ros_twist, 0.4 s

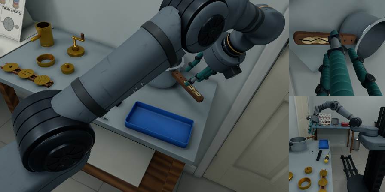R 690 -199 136, 27 39 -88, -45 86 24, 48. Base. Camera 66 -242 592, 68 23 -69, 41 -91 10

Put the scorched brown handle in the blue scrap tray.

twist: {linear: {x: 0.026, y: 0.027, z: -0.069}, angular: {x: -0.02, y: -0.01, z: 0.02}}
gripper: {position: 0.045}
cmd_vel: {linear: {x: 0.000, y: 0.000}, angular: {z: 0.000}}
